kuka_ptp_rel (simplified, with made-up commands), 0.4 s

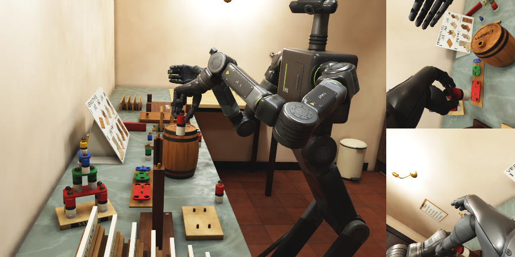R joints 24 11 -14 126 41 -48 81, 471 -24 433, 20 98 9, 98 -21 7, 96, tips 15 -12 123, 21 106 124, 4 106 125, -13 107 122, -28 104 102. L joints 67 43 -54 112 59 -75 2, 504 131 301, 29 13 -95, -60 79 -8, 23, tips 16 -27 124, 24 -65 125, 6 -65 125, -10 -43 56, -22 -41 51. Torso joints 389. Base. Camera 661 1274 602, -16 -95 -28, -99 15 5

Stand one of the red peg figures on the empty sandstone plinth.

R: PTP_REL {A1 -0.06, A2 0.30, A3 0.23, A4 -0.12, A5 0.50, A6 0.21, A7 -0.13}
L: PTP_REL {A1 0.16, A2 -0.39, A3 -0.17, A4 -0.21, A5 -0.19, A6 -0.18, A7 0.11}
L: GRIP(8.7)
SET_base({forward -29.0, left 97.4, turn_left 8.14})
